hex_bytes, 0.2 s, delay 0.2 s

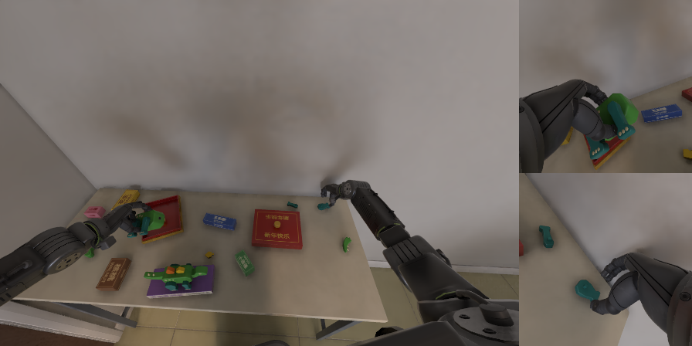R 307 686 530, 0 100 0, -24 0 97, 44, tips 13 11 104, 20 68 105, 5 68 105, -8 33 56, -18 33 51. L -344 503 312, 36 88 30, 9 29 -95, 43, tips 13 -13 105, 19 -69 106, 5 -69 106, -7 -26 66, -16 -28 65. Base. Camera 745, 0 70 72, 100 0 0

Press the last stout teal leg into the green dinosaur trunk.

84C81688E802803813755800800800800800800800800800800800800800800800800800800800800800A67800800800800800800800800800800800800800800800800800800
